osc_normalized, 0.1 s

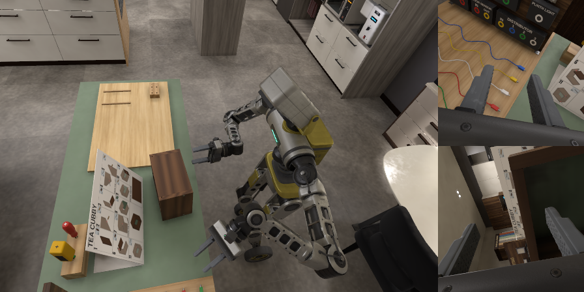R 449 -31 1071, 99 16 1, 1 0 -100, 80. L 484 457 1200, 77 36 -53, 43 -90 0, 42. Base. Camera 558 673 2019, -19 -61 -77, -98 17 11

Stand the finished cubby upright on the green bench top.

[-0.007, -0.014, 0.013, 0.000, 0.000, 0.000, -0.45, 0.000, 0.000, 0.000, 0.000, 0.000, 0.000, 0.24, 0.000, 0.000, 0.000]
